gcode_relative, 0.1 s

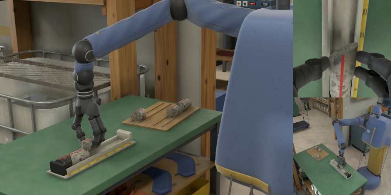R 789 100 931, -2 0 -100, -100 -8 2, 42, tips 0 -32 176, 15 32 178, -15 32 178. Base. Camera -567 1261 1644, 64 -71 -29, -75 -66 -3

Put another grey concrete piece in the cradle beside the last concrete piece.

G91 G1 X-0.5 Y-0.1 Z-6.1 A0.0 B0.0 C0.0 S27.1
